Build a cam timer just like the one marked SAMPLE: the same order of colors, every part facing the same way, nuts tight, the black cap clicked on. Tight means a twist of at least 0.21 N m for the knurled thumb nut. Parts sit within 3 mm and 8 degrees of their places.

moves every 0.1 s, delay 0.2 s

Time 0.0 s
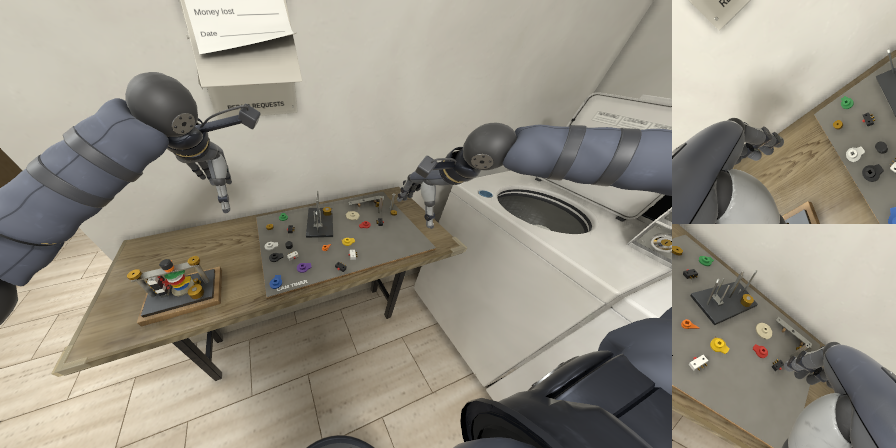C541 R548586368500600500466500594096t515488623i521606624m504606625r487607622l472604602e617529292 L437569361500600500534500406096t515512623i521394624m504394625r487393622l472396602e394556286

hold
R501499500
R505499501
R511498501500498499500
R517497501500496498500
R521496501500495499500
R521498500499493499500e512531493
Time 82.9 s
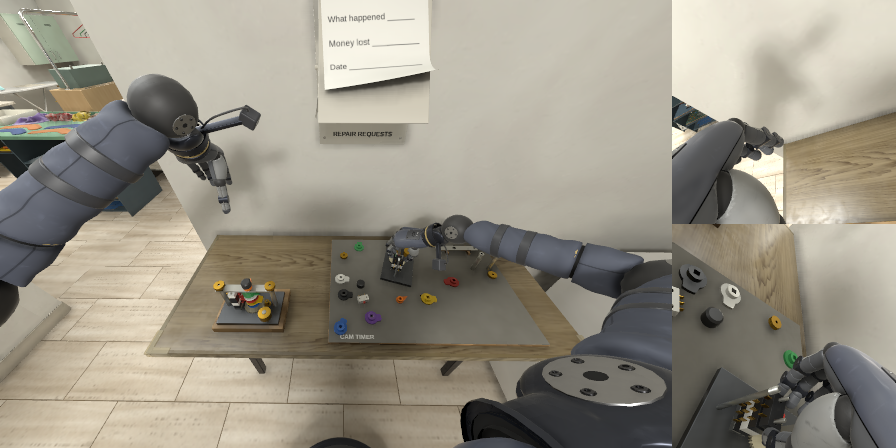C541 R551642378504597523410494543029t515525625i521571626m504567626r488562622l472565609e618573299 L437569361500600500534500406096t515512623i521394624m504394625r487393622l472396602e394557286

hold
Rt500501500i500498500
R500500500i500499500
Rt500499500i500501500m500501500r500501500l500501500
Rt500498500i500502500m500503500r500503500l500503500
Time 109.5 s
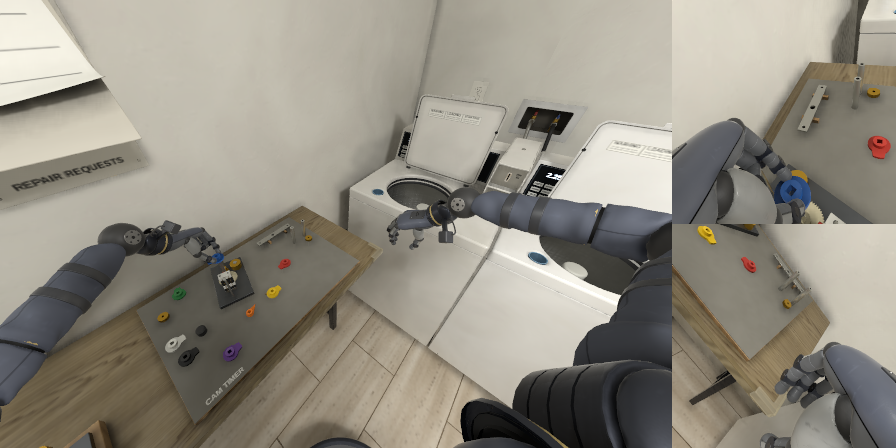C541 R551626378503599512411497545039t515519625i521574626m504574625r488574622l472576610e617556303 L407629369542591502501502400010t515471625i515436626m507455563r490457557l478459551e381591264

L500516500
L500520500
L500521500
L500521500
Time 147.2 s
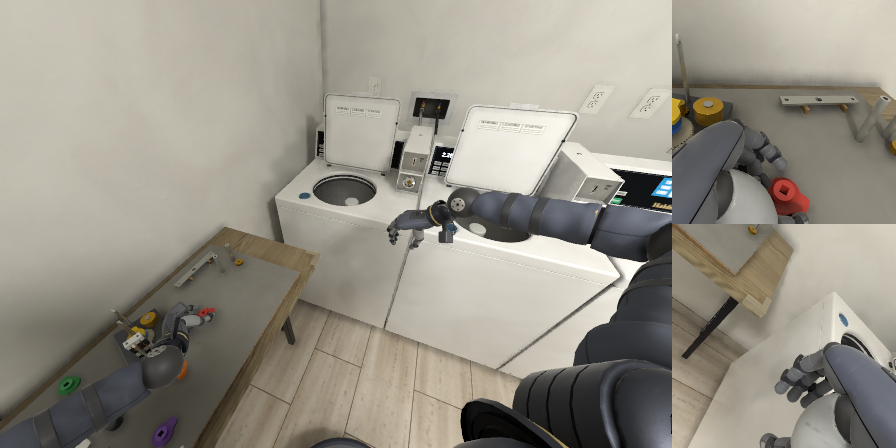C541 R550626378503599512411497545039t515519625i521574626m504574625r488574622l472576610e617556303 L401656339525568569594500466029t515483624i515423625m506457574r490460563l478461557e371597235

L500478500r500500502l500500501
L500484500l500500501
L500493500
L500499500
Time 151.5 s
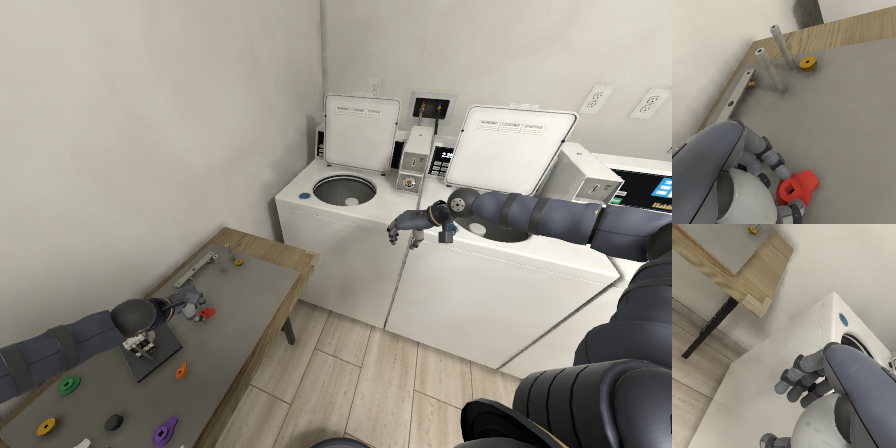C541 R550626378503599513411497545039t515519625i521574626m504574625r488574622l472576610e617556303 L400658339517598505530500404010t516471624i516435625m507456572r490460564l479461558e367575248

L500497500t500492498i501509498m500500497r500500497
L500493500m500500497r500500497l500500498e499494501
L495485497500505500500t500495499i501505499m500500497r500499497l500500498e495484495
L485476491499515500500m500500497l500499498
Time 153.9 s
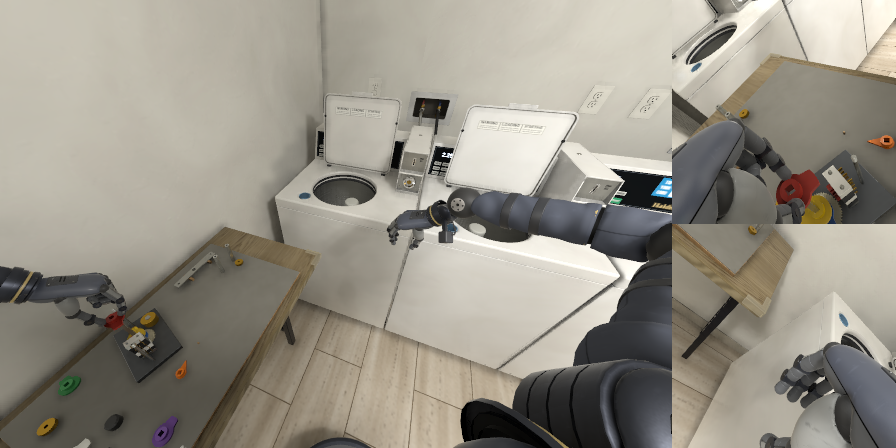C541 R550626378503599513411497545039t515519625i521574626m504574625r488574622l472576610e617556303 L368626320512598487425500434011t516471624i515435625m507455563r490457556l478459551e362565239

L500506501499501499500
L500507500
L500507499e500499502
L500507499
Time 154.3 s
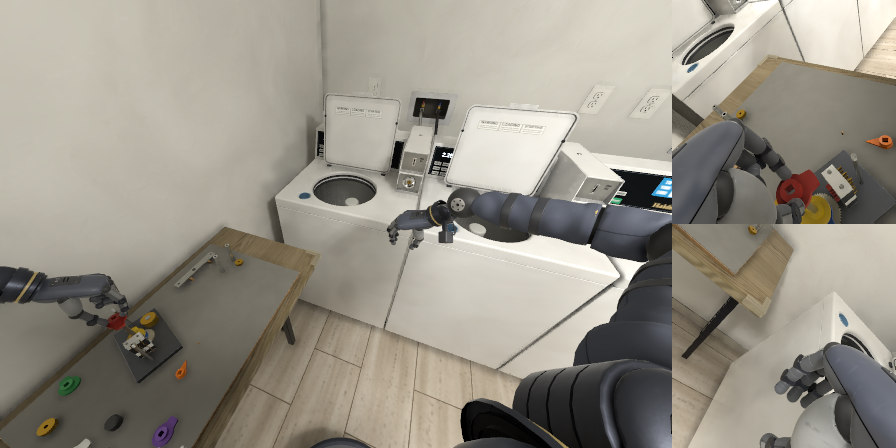C541 R550626378503599512411497545039t515519625i521574626m504574625r488574622l472576610e617556303 L368627320513598485424500435010t516471624i515435625m507455563r490457556l478459551e363566240

L500506500
L501510500
L500514500
L500517500
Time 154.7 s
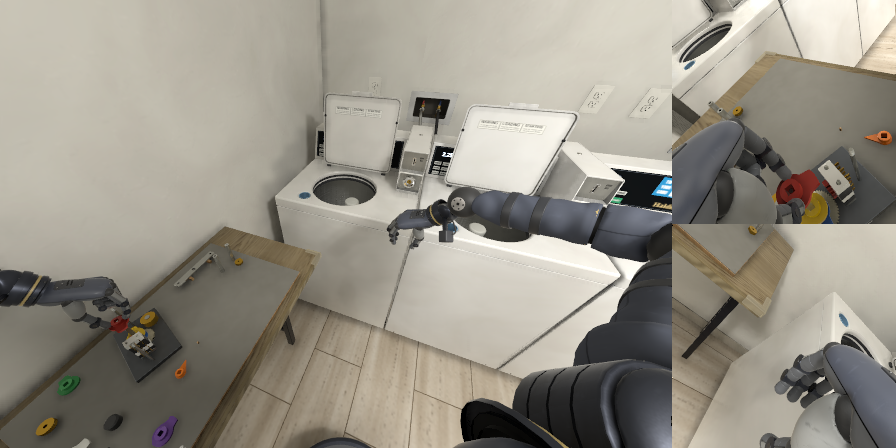C541 R550626378503599513411497545039t515519625i521574626m504574625r488574622l472576610e617556303 L368630320513598485424500435010t516471624i515435625m507455563r490457556l478459551e363566241

L500519500
L500519500
L500518500
L500515500
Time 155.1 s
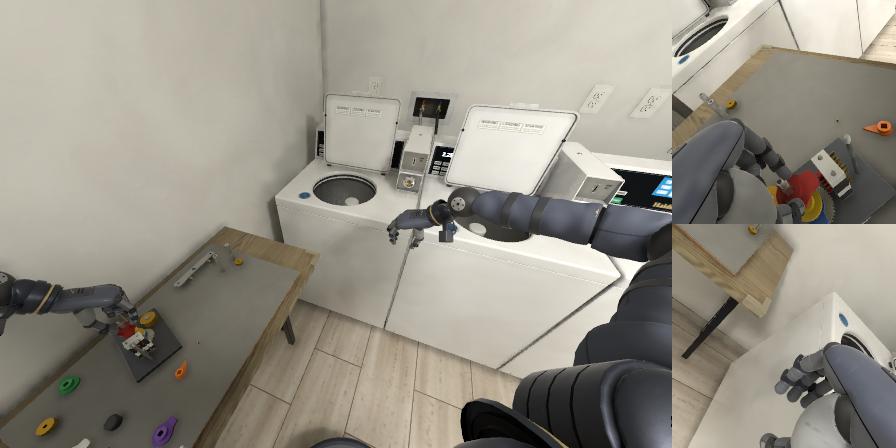C541 R550626378503599513411497545039t515519625i521574626m504574625r488574622l472576610e617556303 L368638320513598485424500435011t516471624i515436625m507455563r490457556l478459551e364569242

L500510500
L500505500
L500502500
hold
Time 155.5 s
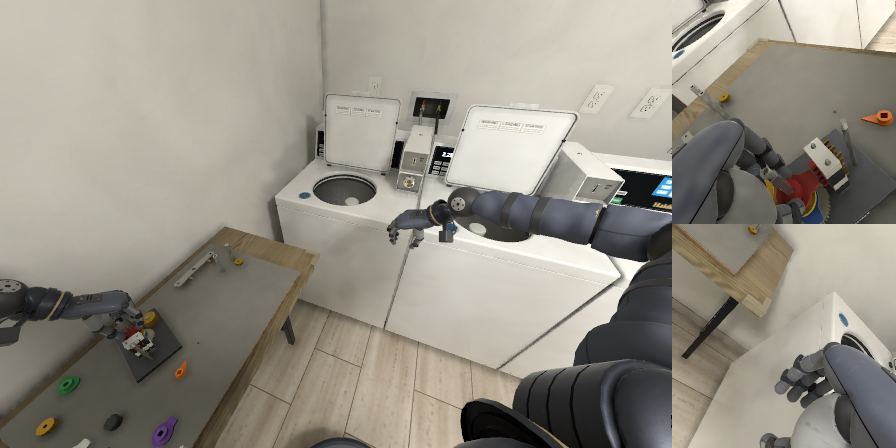C541 R551626378503599512411497545039t515519625i521574626m504574625r488574622l472576610e617556303 L368644320513598485424500435011t516471624i515436625m507455563r490457556l478459551e365572244

hold
Lm500500501r500500501
Lt500498499i500502499m500500502r500501502l500500501
Lt500502500i500498500m500501507r500502506l501501503
Lt499504500i499496500m499501509r500502508l501502507
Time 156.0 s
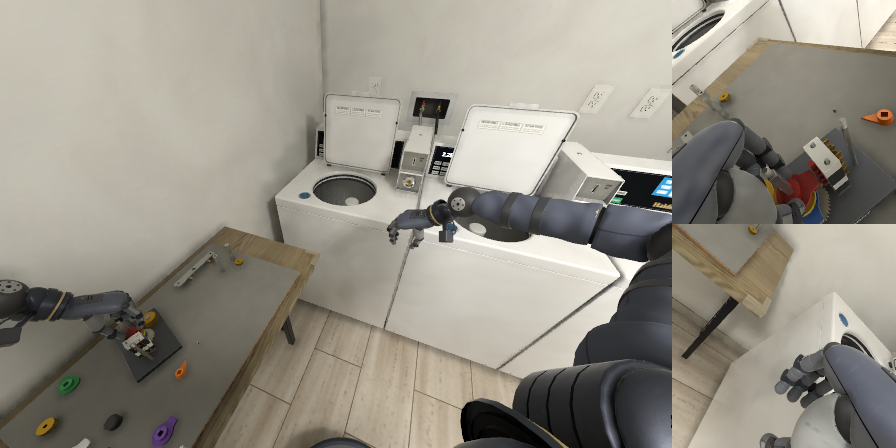C541 R550626378503599513411497545039t515519625i521574626m504574625r488574622l472576610e617556303 L368644320513598485424500435011t516471624i515436625m507455563r490457556l478459551e365573244

Ll500501504
Lm500500505r500500504
L500498500m500500502l500500502
L500492500l501501503
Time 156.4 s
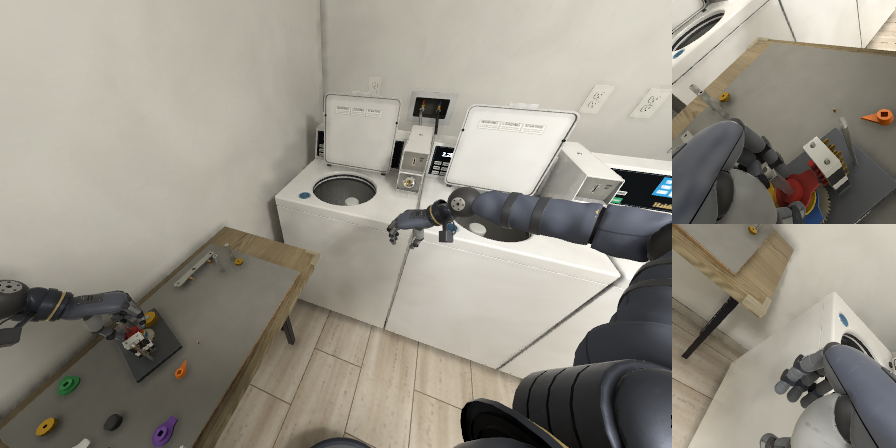C541 R550626378503599512411497545039t515519625i521574626m504574625r488574622l472576610e617556303 L368644320513598485424500435015t515474624i515432625m506457572r490460564l479460557e365573244

L500483500
L500473499e496485494
L500467499e496482493
L500467500
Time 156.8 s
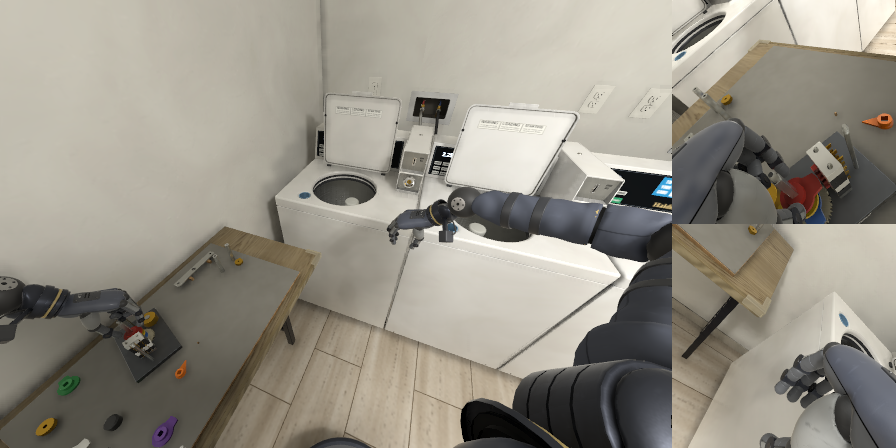C541 R551626378503599512411497545039t515519625i521574626m504574625r488574622l472576610e617556303 L368640320513598485424500435016t515475624i515431625m506457574r490460566l479461559e365571243

L500473500
L500485500
L500495500
hold
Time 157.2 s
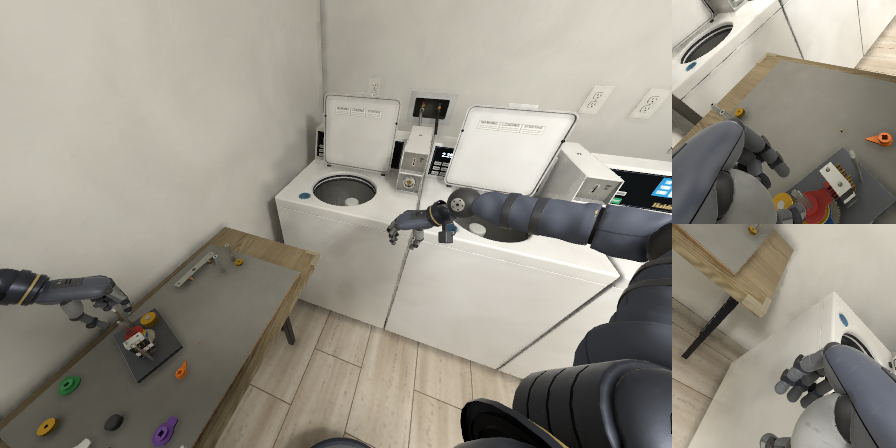C541 R550626378503599513411497546039t515519625i521574626m504574625r488574622l472576610e617556303 L368627320513598485424500435016t515475624i515431625m506457574r490460566l479461560e363565241

hold
L500506487500512500500t500506500i500494500
L501512473499524499500t500509500i500492500
L501514469499529499500
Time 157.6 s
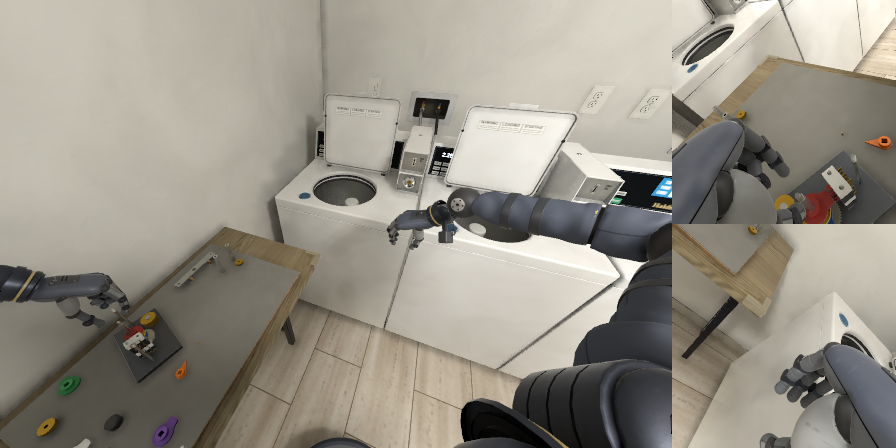C541 R550626378503599512411497545039t515519625i521574626m504574625r488574622l472576610e617556303 L368626319512598485422500437016t515475624i515431625m506457574r490460566l479461560e363565240

L501513469499529500500e500502505
L501513469498529500500i500499500
L501513469498529500500
L502513468498529500500
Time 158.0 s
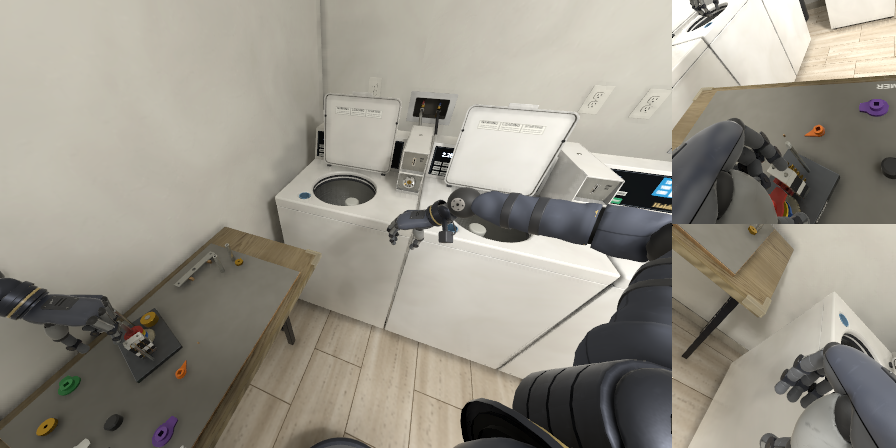C541 R551626378503599512411497545039t515519625i521574626m504574625r488574622l472576610e617556303 L368632305505598480403500476029t515484624i515423625m506457574r490460566l479461560e363566241

L501513468499529500500
L501513468499529500500
L501513468498529500500e498499495
L501513469498529500500e498497494
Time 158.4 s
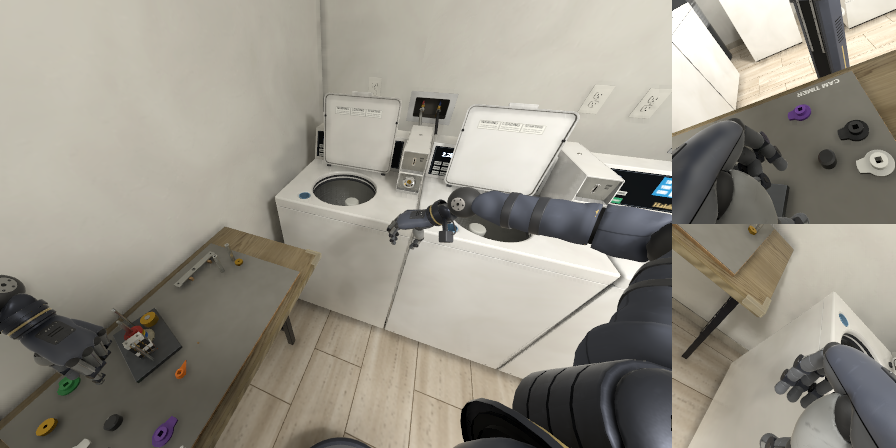C541 R550626378503599512411497545039t515519625i521574626m504574625r488574622l472576610e617556303 L368638291495598478402500521029t515484624i515423625m506457574r490460566l479461560e363568239

L501513469498529501500
L501513468499528501500
L501513468499528500500
L501511471499525501500
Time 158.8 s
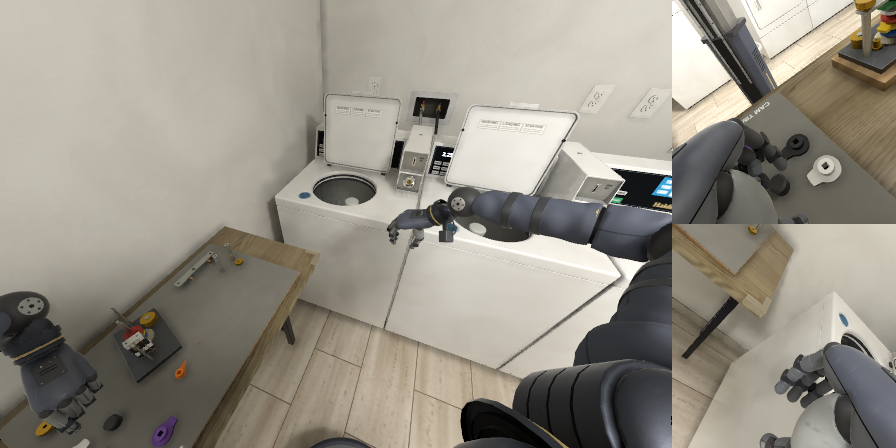C541 R550626378503599512411497545039t515519625i521574626m504574625r488574622l472576610e617556303 L368644277485597481421500561029t515484624i515423625m506457574r490460566l479461560e362567235

L501509476499521501500
L501505487499512500500
L500502496
hold
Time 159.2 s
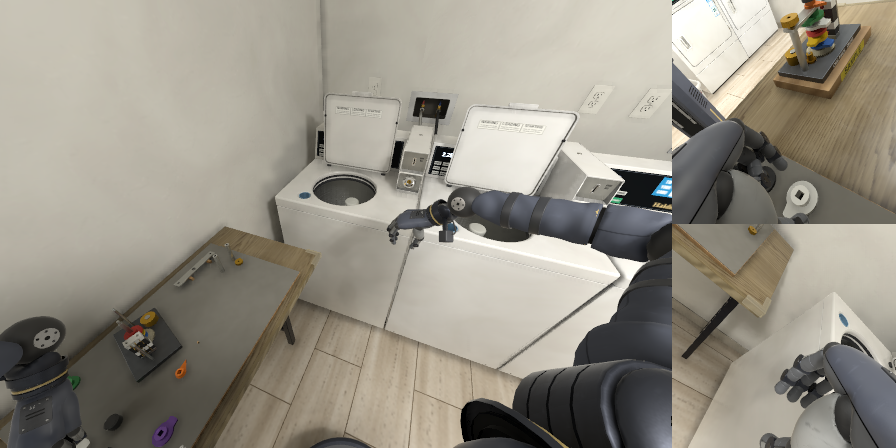C541 R550626378503599513411497545039t515519625i521574626m504574625r488574622l472576610e617556303 L368648266478597486447500585029t515484624i515423625m506457574r490460566l479461560e361567228

hold
L501508500
L502516499
L501517499500500501500
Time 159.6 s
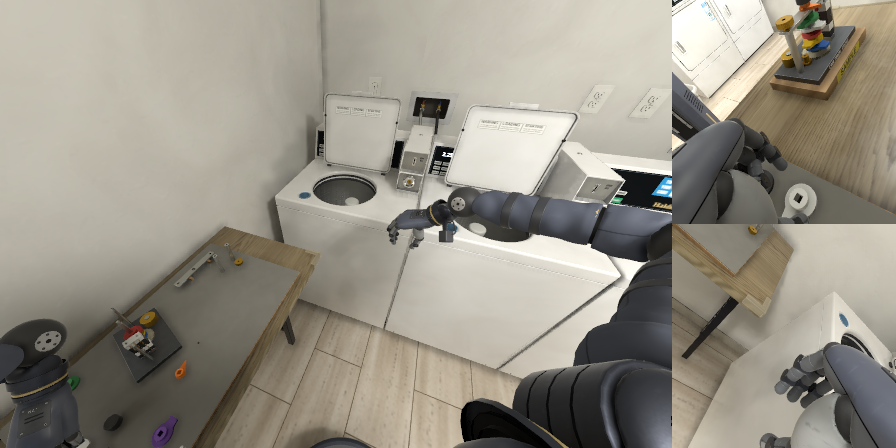C541 R550626378503599512411497545039t515519625i521574626m504574625r488574622l472576610e617556303 L368649266478597486448500585029t515484624i515423625m506457574r490460566l479461560e361567228

L500514500
L500510500
L500506501
L500503500
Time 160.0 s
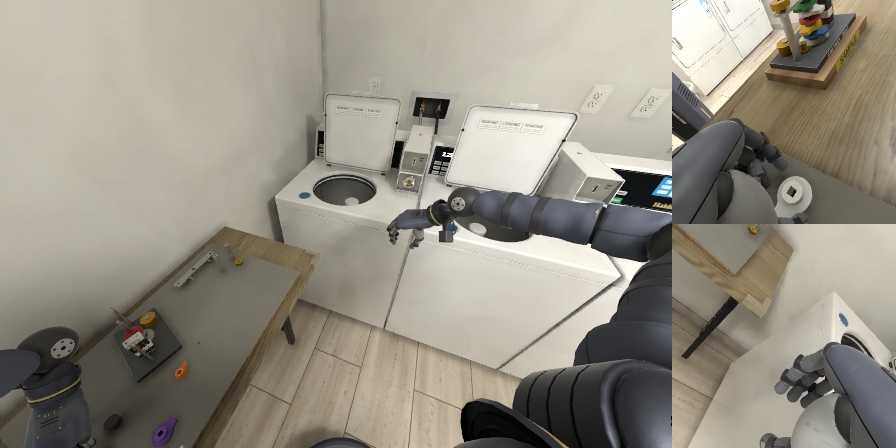C541 R550626378503599512411497545039t515519625i521574626m504574625r488574622l472576610e617556303 L369656265477596486448500585029t515484624i515423625m506457574r490460566l479461560e361570230

hold
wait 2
Lt500495500i500505500
hold
Lt500495500i500505500
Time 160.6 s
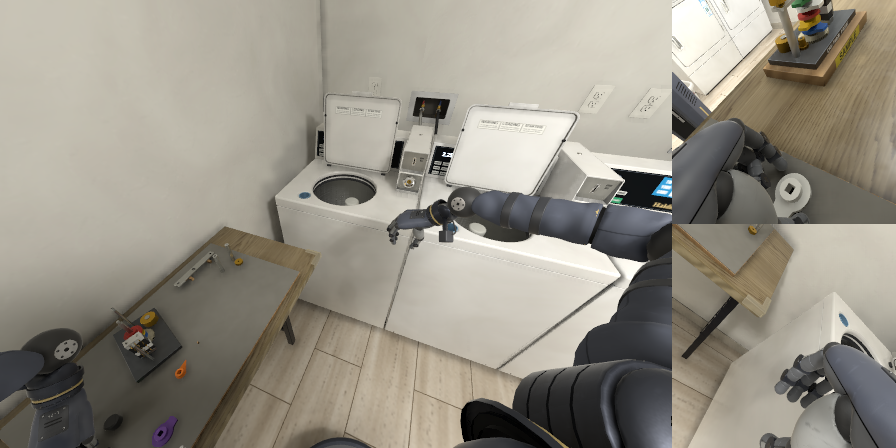C541 R550626378503599512411497545039t515519625i521574626m504574625r488574622l472576610e617556303 L368657265477596486448500585029t515484624i515423625m506457574r490460566l479461560e362571230

Lt500496500i500504500
Li500504500
Lt500497500i500504500
Lt500497500i500504500
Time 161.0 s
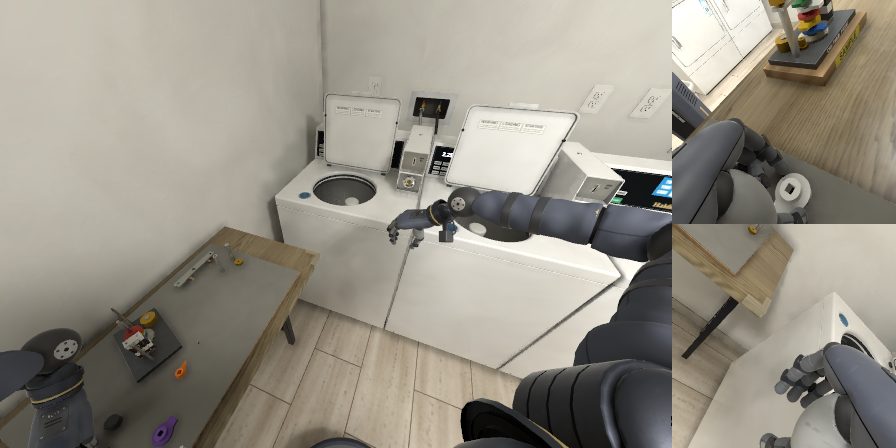C541 R550626378503599512411497545039t515519625i521574626m504574625r488574622l472576610e617556303 L368657265477596486448500585020t515478624i515429625m506457574r490460566l479461560e362571230

Lt500497500i500504500
Lt500496500i500499500
Lt500496500i500499500
Lt500496500
Lt500496500
Lt500496500
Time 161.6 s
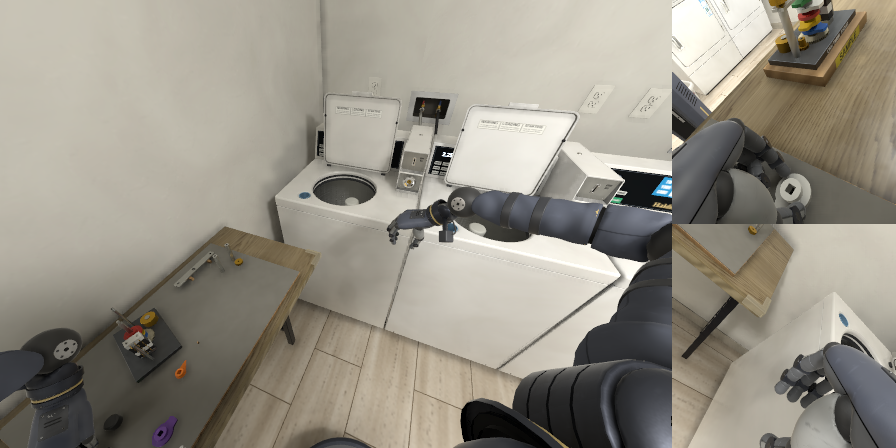C541 R550626378503599512411497545039t515519625i521574626m504574625r488574622l472576610e617556303 L368657265477596486448500585013t515472624i515431626m506457574r490460566l479461560e362571230

Lt500495500
hold
Lt499496499i500505499
Lt500491497i501511497m500500498r500500498l500500498
Lt501485495i502516496m500500497r500500497l501500497
Lt501485495i502515496m500500497r500500497
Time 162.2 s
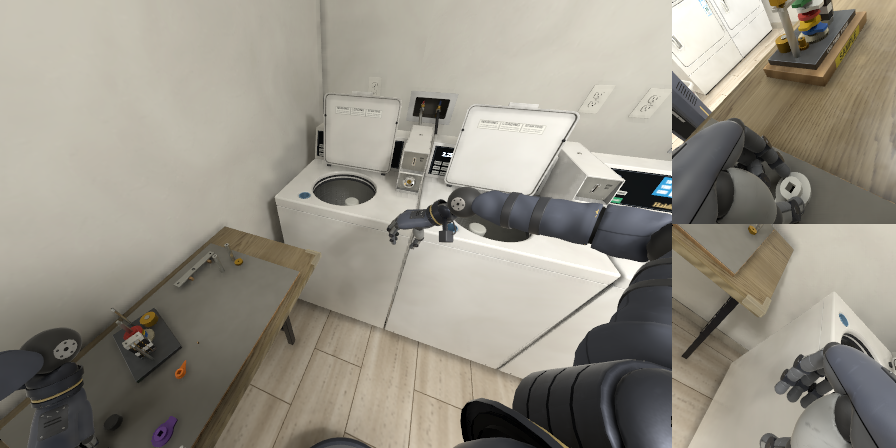C541 R550626378503599512411497545039t515519625i521574626m504574625r488574622l472576610e617556303 L368657266477596486448500585009t516469624i515433625m506457574r490460566l479461560e361571230

L500500500m500500497r500500497l501499497
L500497500m500500497r500500497
L500492500t501487496i502513496m500500497r500500497l500500498
L500488504501494500500t500493498i501508498m500500497r500500497l500500498e499493500
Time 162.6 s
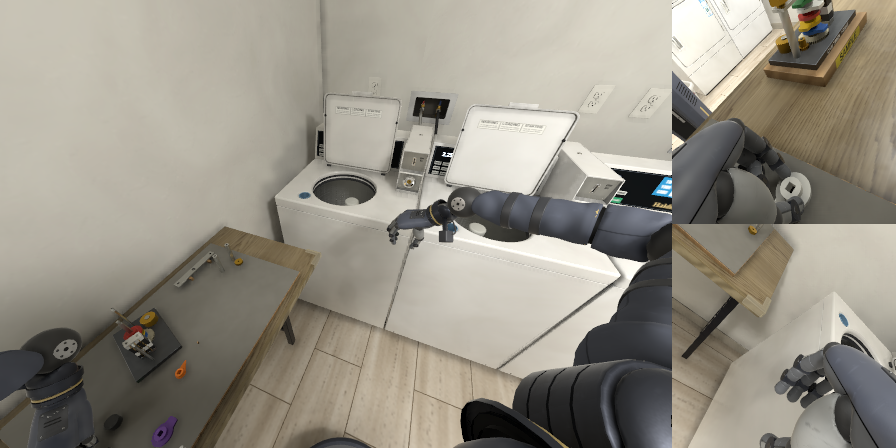C541 R550626378503599512411497545039t515519625i521574626m504574625r488574622l472576610e617556303 L368657265477596486448500585008t516469624i515434625m506457570r490460562l479460556e362571230

L500486513501482500500t500495498i501506498m500500497l500500498
L499486519500474500500m500500497r500499498l500499498
L498487521500471499500m500499498r500499498
L498487520500470500500t500493498i500507498l500499499
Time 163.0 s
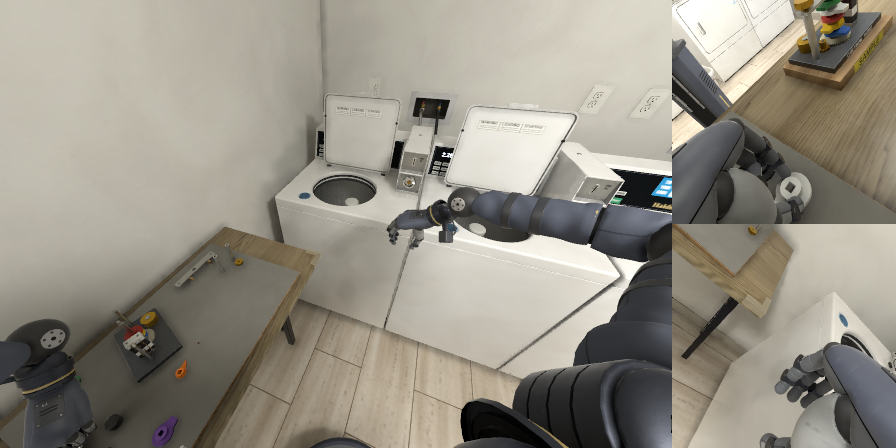C541 R550626378503599513411497546039t515519625i521574626m504574625r488574622l472576610e617556303 L368652269480596483433499575009t516469624i516434625m506457566r490460559l479460553e361569231

L499488519500470500500t500491498i500508498m500499499r500499499l500499499
L499488519500470500500t500489497i501510497m500499499
L499488520500470500500t500494499i501506499r500499499e500496499
L499488520500471500500r500499499e499494499
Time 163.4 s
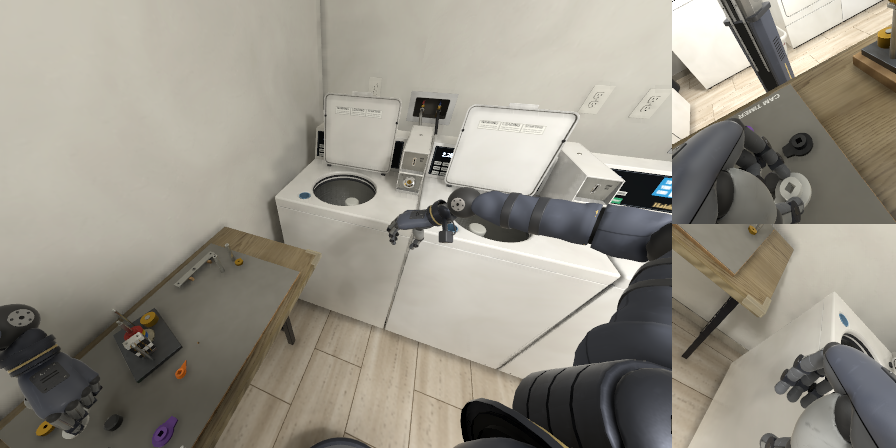C541 R551626378503599512411497545039t515519625i521574626m504574625r488574622l472576610e617556303 L368646278490596476407500537010t515469624i515434625m506456564r490459557l478459552e362569232

L498488519501471500500
L498488519501470500500
L498488518500470500500t500492498i501508498
L498488518500471500500t500491497i501509497
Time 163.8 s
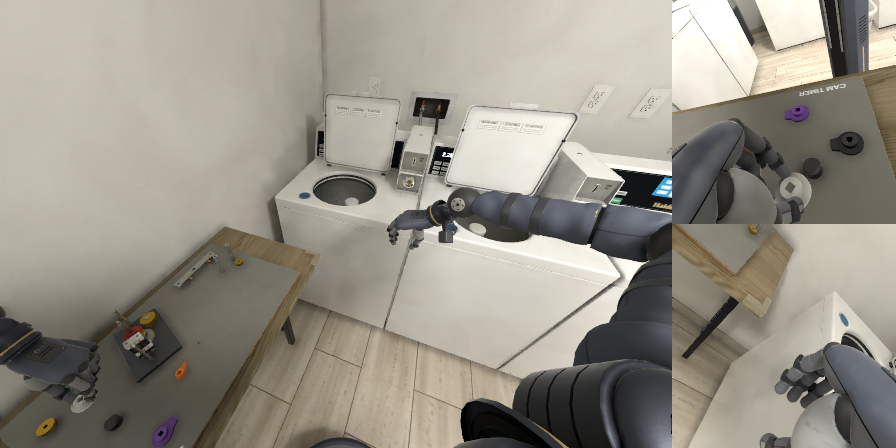C541 R550626378503599512411497545039t515519625i521574626m504574625r488574622l472576610e617556303 L368641286502596474400500491010t515469624i515434625m506455563r490458556l478459551e361568231

L499488519501471500500t501489497i502511497
L499488519501470500500t501491497i502509498r499499499
L499488518500470500500t501489496i502511497
L499488518500471500500t501487496i501513496e499491484
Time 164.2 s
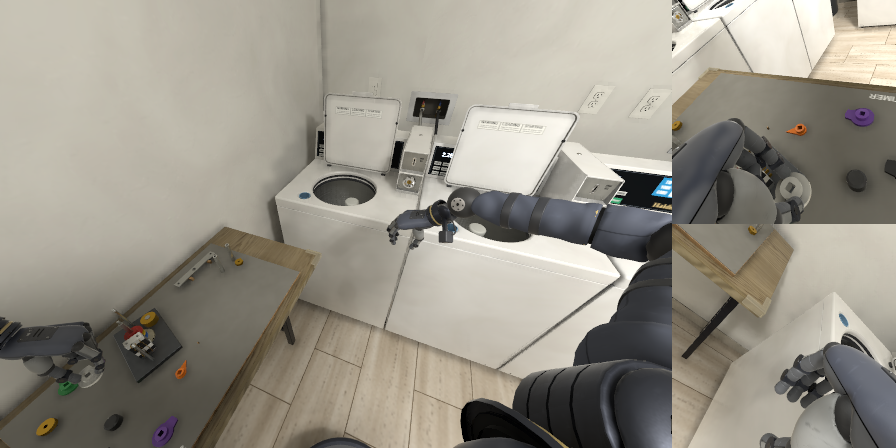C541 R550626378503599512411497545039t515519625i521574626m504574625r488574622l472576610e617556303 L368635295514596478415500448010t515469624i516434625m506455563r490458556l478459551e361566226

L499488518500470500500t501486496i501515496
L499487518500470500500t501485495i502516495
L500487518501471501500
L500488518501470501500t501487496i502513496
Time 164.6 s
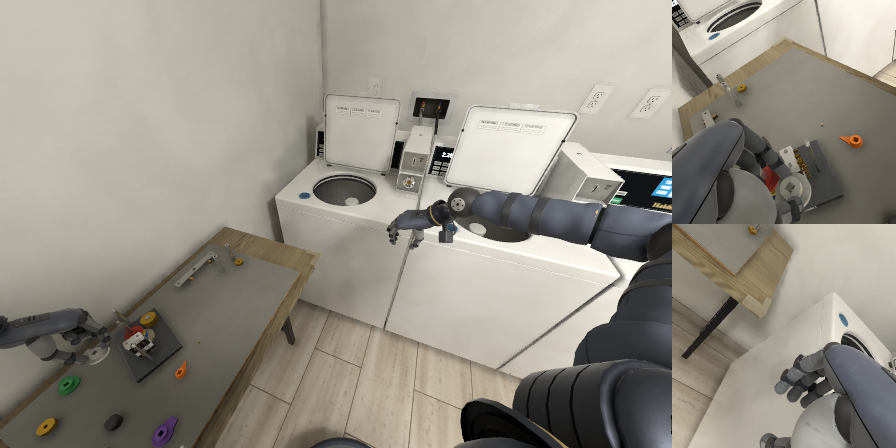C541 R551626378503599512411497546039t515519625i521574626m504574625r488574622l472576610e617556303 L368630304523596485447499415009t515469624i515433625m506455563r490457556l478458551e360563220

L499488518500470500500t501489497i502511497m500500499
L500488518500470500500t501487496i502513496
L500489518500470500500t501486496i502515496
L500495516500473500500t501485495
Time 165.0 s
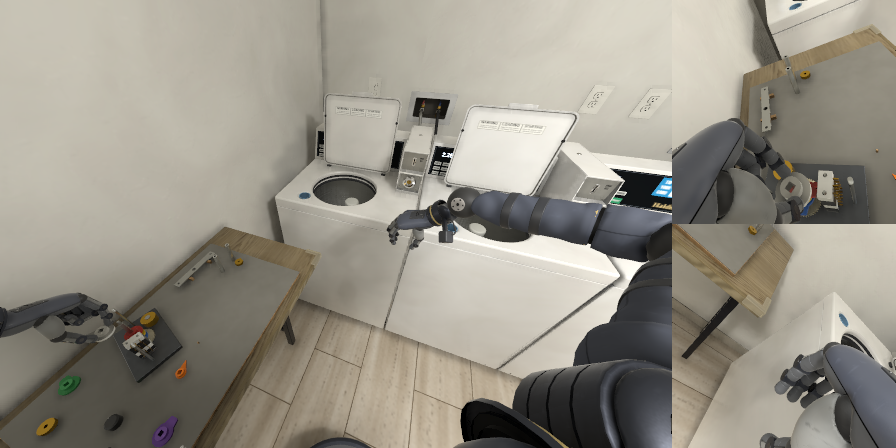C541 R550626378503599513411497545039t515519625i521574626m504574625r488574622l472576610e617556303 L368624313526597497490499401009t516469624i516433625m506455563r490457556l478458551e360561214

L500506512500479500500i502515495
L501511508501487500500t501487496i502513496e499498506
Lt500493498i500508498
L499501500500499500500t500494499i500506499m500500501
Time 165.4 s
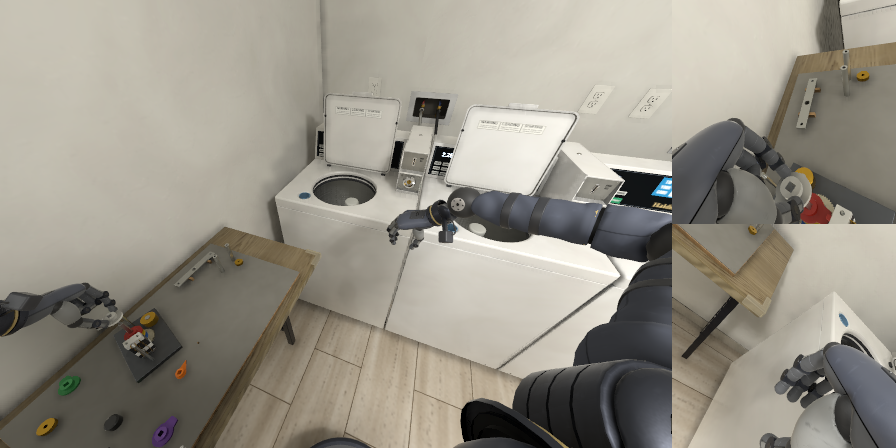C541 R550626378503599512411497545039t515519625i521574626m504574625r488574622l472576610e617556303 L368624319525597506525499403009t515469624i516434625m506455562r490457556l478458551e360560214

L500500499
Lr500500501
L500500499500499500500i501506498
L499502498501498499500
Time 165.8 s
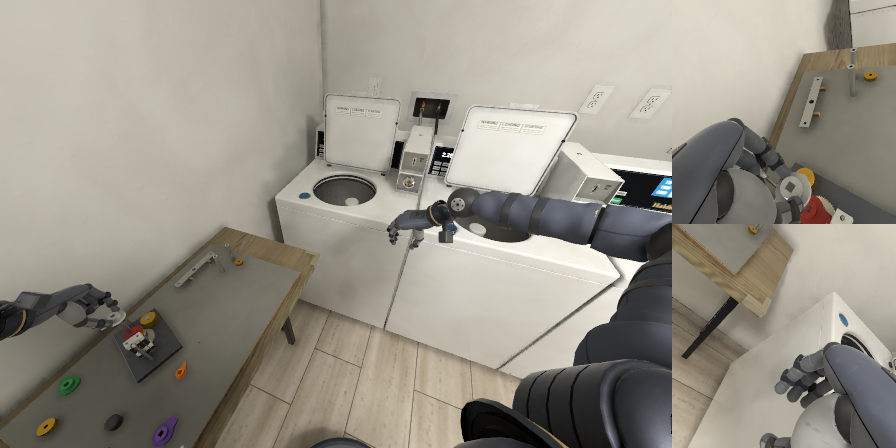C541 R550626378503599513411497545039t515519625i521574626m504574625r488574622l472576610e617556303 L368625320525597507528500404009t515468624i515433626m506455563r490457556l478458551e360560215

L499504497
L500506498
L500507500
L500508500
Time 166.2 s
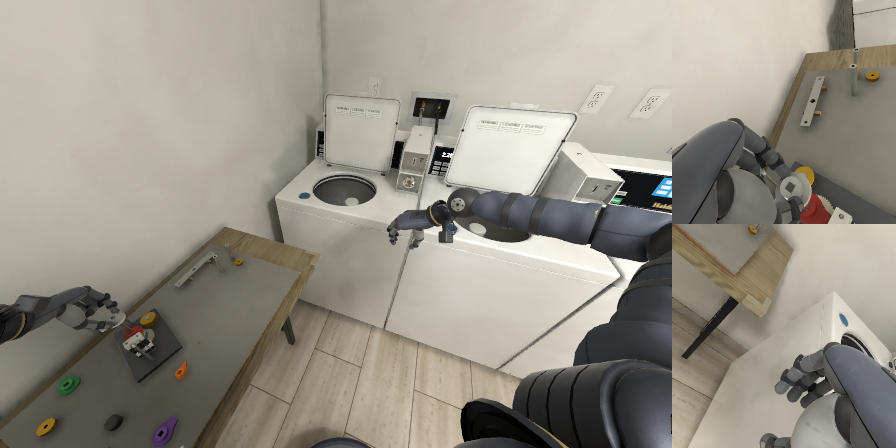C541 R550626378503599512411497545039t515519625i521574626m504574625r488574622l472576610e617556303 L368626319526596509530501404009t515468624i515433625m506455563r490457557l478458551e360560214

L500508500
L500507500
L500510500
L500515500
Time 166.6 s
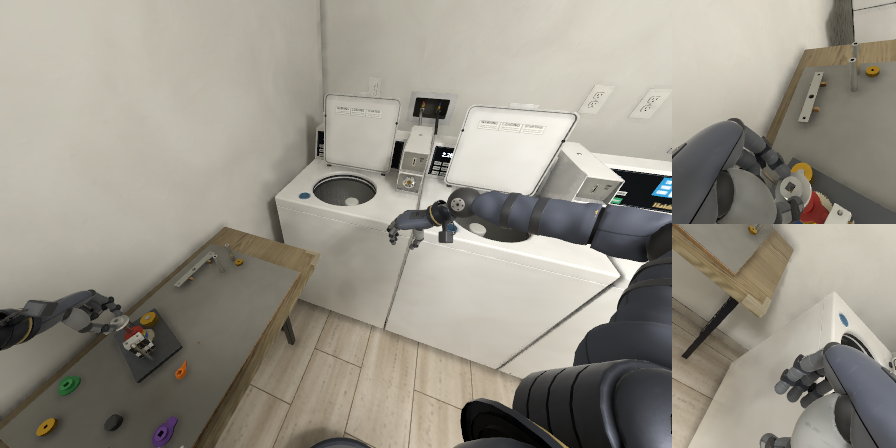C541 R550626378503599512411497545039t515519625i521574626m504574625r488574622l472576610e617556303 L368630319526596508529500404009t515468624i515433625m506455563r490457557l478458551e360561215

L500518500
L500519500
L500517500
L500512499
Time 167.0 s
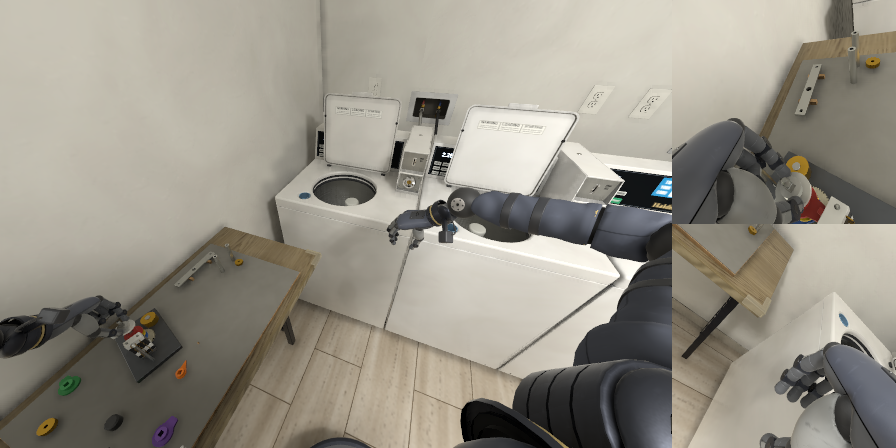C541 R550626378503599513411497545039t515519625i521574626m504574625r488574622l472576610e617556303 L368637319526596508529500404009t515468624i515433625m506455563r490457557l478458551e360562217

L500506499
hold
hold
L500500500
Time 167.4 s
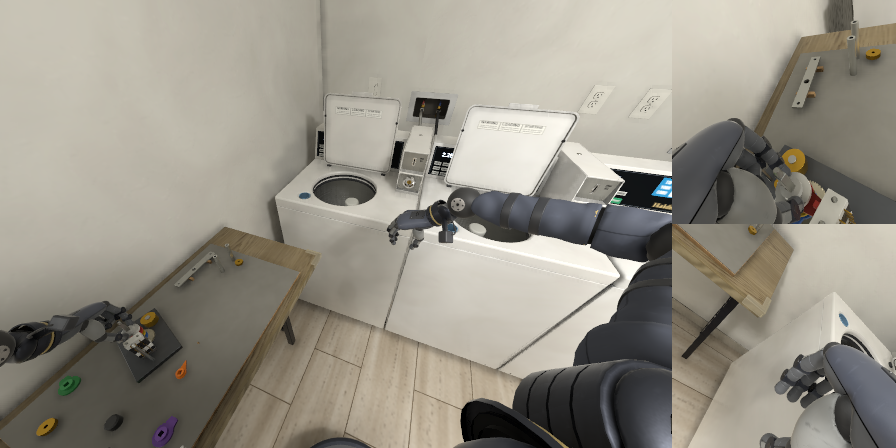C541 R550626378503599513411497545039t515519625i521574626m504574625r488574622l472576610e617556303 L368641319526596509530501404009t515468624i515433625m506455563r490457557l478458551e360564218

hold
Lt500496499i501506499m500500501l500500501
Lt500500499i500503499m500501505r500500502
Lt500505500i500499500m500500507r500501505l501502505
Lt500506500i500498500m500501509r500502505l501502507
Lt500506501
Lr500500502l500501503
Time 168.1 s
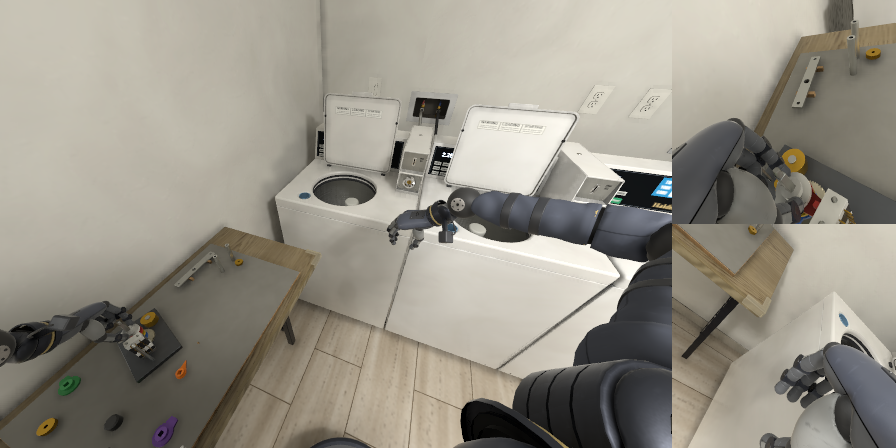C541 R550626378503599512411497545039t515519625i521574626m504574625r488574622l472576610e617556303 L368641319526596508530500404010t515470624i515433625m506456568r490458559l478459553e360564218

L500497500t500501500r500500502
L500492500r500500502
L500484500r500500502
L500475500
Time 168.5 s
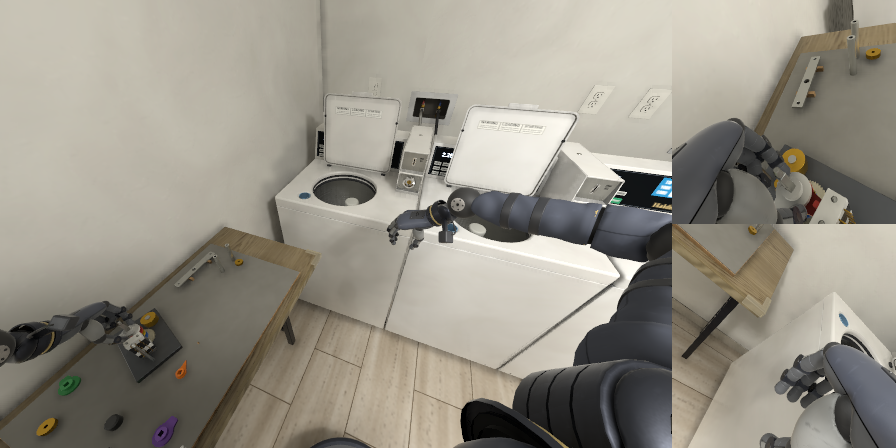C541 R550626378503599512411497545039t515519625i521574626m504574625r488574622l472576610e617556303 L368641319526596508530500404017t515476625i515431625m506457574r490459563l478461559e360564218

L500471500r500501501
L500473499
L500480500r500501501
hold
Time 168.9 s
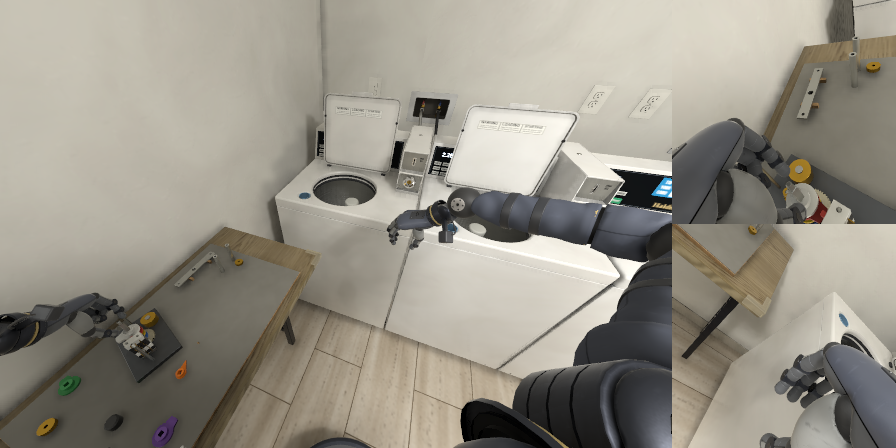C541 R550626378503599512411497545039t515519625i521574626m504574625r488574622l472576610e617556303 L368631319526596509530501404016t515475624i515431625m506457574r490459565l478461559e360561215

hold
L500500500
hold
L496503496500493500500t500509500i500492500
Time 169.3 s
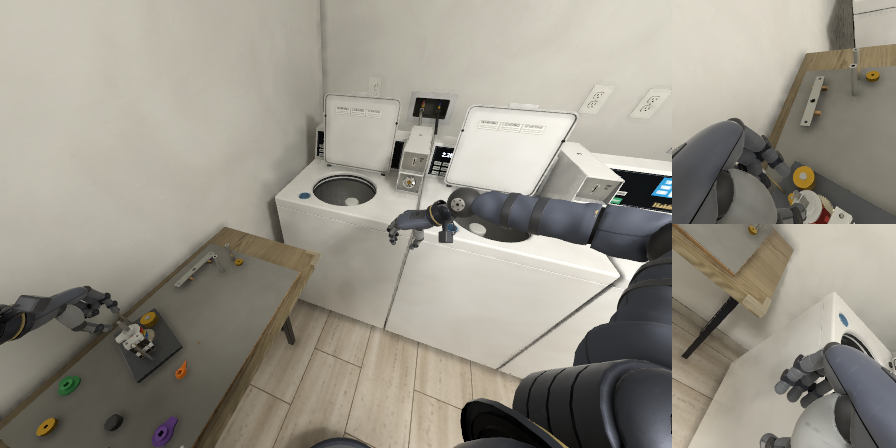C541 R550626378503599512411497545039t515519625i521574626m504574625r488574622l472576610e617556303 L368626319526596508530500404016t515475624i515431625m506457574r490460566l478461559e360560214

L490509490500480500500
L487512486500471500500
L485512485500469500500
L485512486500469500500
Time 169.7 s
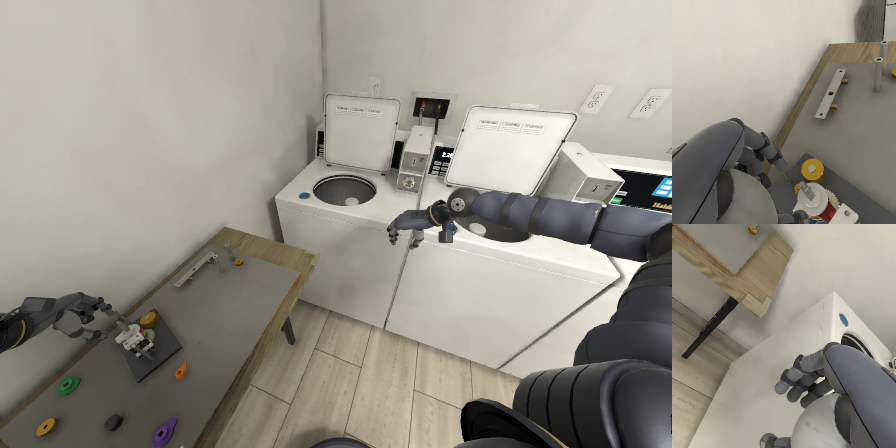C541 R550626378503599512411497545039t515519625i521574626m504574625r488574622l472576610e617556303 L365629316524596513548500412027t515483624i515424625m506457574r490460566l478461559e360561211

L485512487500469500500e500502502
L485513487500468500500e499501506
L486513487500468500500
L486512487500469501500
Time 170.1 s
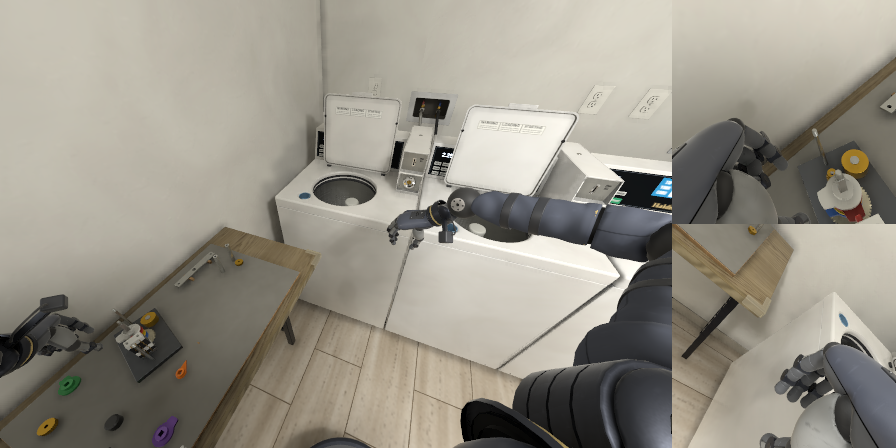C541 R550626378503599513411497546039t515519625i521574626m504574625r488574622l472576610e617556303 L358634310515596523583500444029t515484624i515423625m506457574r490460566l478461559e360562209

L486512487500469500500
L486513487499469500500
L486513487499469500500
L486513487499468500500
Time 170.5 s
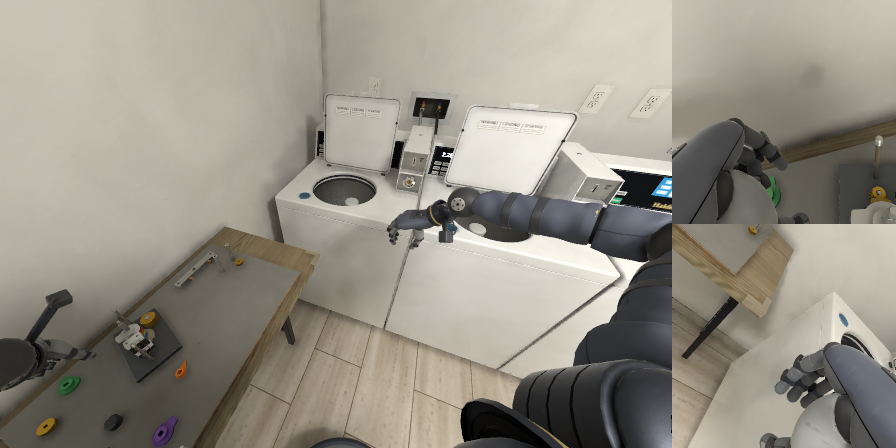C541 R550626378503599513411497545039t515519625i521574626m504574625r488574622l472576610e617556303 L351640305503596528599500489029t515484624i515423625m506457574r490460566l478461559e360563214

L486513487499468500500e501507522
L486513487500469500500e501504521
L486513487500469500500
L489509491499476500500
